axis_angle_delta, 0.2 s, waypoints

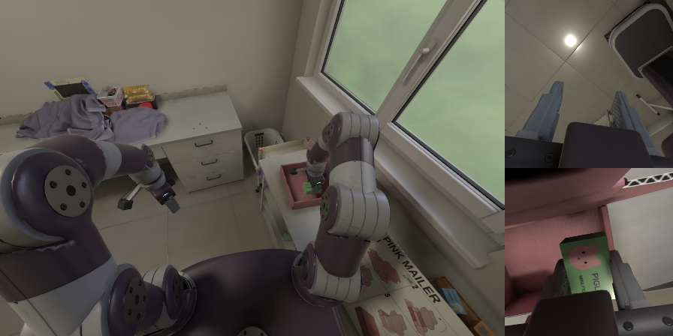R 419 -351 135, -2 -18 -98, -100 1 2, 48. L 338 226 294, 0 1 -100, -77 -64 -1, 60. Base. Camera 17 -11 840, 61 -9 -78, -14 -99 0

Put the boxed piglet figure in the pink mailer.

right position: 3.7 -1.7 -1.7; rotation: 0.18 -0.36 0.91 1.6; gripper: 4.6
left position: -0.1 0.0 0.0; rotation: -0.35 -0.05 0.94 0.7
base: 0.0 0.0 0.0
